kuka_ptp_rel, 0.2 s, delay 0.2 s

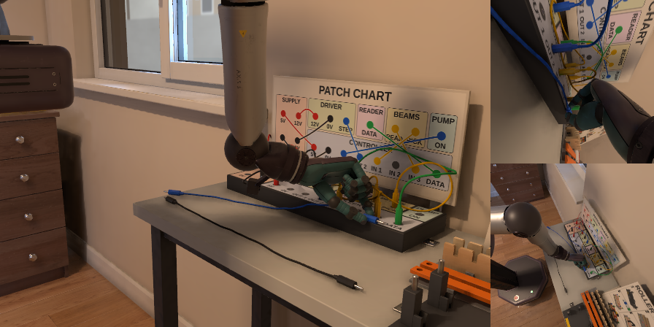R joints 29 78 10 97 16 -67 -60, 567 -264 47, 19 -73 -65, 96 1 28, 0, tips 14 37 124, 16 60 125, 7 44 67, -10 42 60, -21 40 54. Torso joints 778. Base. Camera -98 -701 332, 64 73 -25, 75 -66 1

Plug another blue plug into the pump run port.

GRIP(0.0)
SET_index({index_x -0.6, index_y 2.3, index_z 1.1})
SET_middle({middle_x -1.0, middle_y -0.1, middle_z 0.9})
SET_ring({ring_x 0.1, ring_y 0.2, ring_z 1.0})
SET_little({little_x 0.3, little_y -1.0, little_z 0.8})
